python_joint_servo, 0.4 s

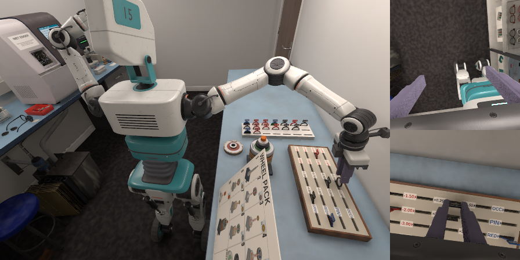R joints 136 60 71 79 73 67 129, -64 -774 90, 0 -19 -98, -100 1 -1, 25. L joints 161 28 -118 84 149 -109 50, 335 163 433, 0 0 -100, 0 -100 0, 128. Torso joints 389. Base. Camera -566 -377 700, 75 22 -62, 20 -97 -11
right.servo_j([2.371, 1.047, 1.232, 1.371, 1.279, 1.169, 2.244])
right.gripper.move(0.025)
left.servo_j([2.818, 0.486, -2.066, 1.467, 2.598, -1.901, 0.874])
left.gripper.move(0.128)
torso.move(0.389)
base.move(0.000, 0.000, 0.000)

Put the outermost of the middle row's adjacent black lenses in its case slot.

right.servo_j([2.366, 1.058, 1.259, 1.375, 1.282, 1.143, 2.238])
right.gripper.move(0.000)
